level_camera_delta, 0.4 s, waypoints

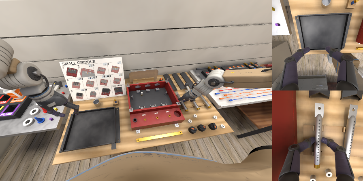R 350 590 381, -4 97 26, 99 0 15, 14, tips 0 -14 146, 0 17 146. L -315 400 187, 0 100 0, 99 0 15, 44, tips 0 31 146, 0 -30 147. Base. Camera 1454, 0 77 64, 100 0 0

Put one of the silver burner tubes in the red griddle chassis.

R500426501500500500486t500514494i500479491 L500500500500500500500t500500500i500499500 B500500500
